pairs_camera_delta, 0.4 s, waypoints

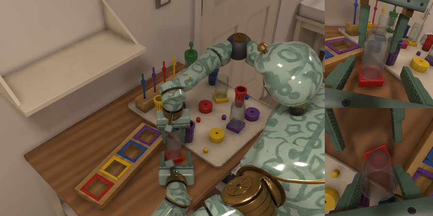R 39 109 1268, 4 75 66, -100 6 -2, 54. L 47 162 1234, 2 -55 83, 100 -2 -4, 78. Base. Camera 1017, -4 -75 -66

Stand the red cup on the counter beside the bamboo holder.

R: position x=+1 y=+0 z=+0 grip=+16 | L: position x=+0 y=+0 z=+0 rotation rx=+0.1 ry=-0.4 rz=-0.5 | base forward=+0 left=+0 turn_left=+0.0
